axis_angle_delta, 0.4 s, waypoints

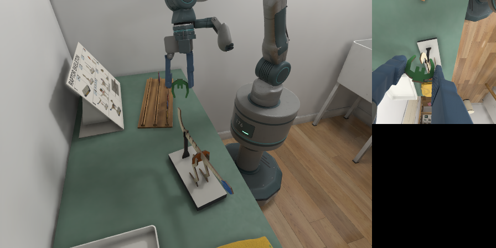R 578 49 297, 10 31 -95, -81 58 10, 54. Camera 923 532 649, -43 -61 -66, -82 57 0

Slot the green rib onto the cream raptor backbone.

position: 2.7 7.9 -2.6; rotation: 0.02 0.01 1.00 16.0; gripper: 5.1
